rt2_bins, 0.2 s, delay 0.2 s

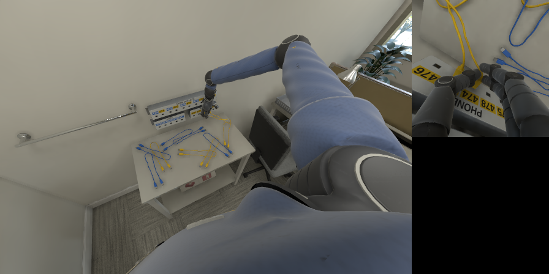R 896 -438 131, 20 0 -98, -50 86 -10, 0, tips 0 -9 176, 15 7 178, -15 13 180. Base. Head -27 51. Camera 124 -43 911, 56 -28 -78, -45 -89 0

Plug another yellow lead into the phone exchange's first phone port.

0 128 128 127 128 128 128 255 128 128 128 128 128 128 128 128 128 128 128 128 128 128
